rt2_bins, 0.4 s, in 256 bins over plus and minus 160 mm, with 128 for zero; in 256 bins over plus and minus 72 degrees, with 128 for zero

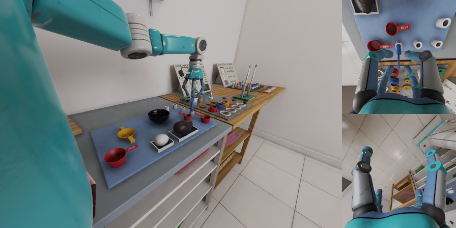R 411 -388 350, 0 0 -100, 1 100 0, 126, tips 0 -73 123, 72 0 123, 0 72 123, -72 0 123. L 598 441 136, 0 0 -100, -67 74 0, 38, tips 0 25 123, 25 0 123, 0 -26 123, -26 0 123. Base. Head 50 25. Camera 136 70 291, 58 69 -42, 76 -64 0

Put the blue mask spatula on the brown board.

0 128 128 128 128 128 128 0 128 128 128 128 128 128 128 128 128 128 128 128 128 128 110 128 128 128 179 128 128 128 128 128 128 128 128 128 128 128 128 128 128 128 128 128
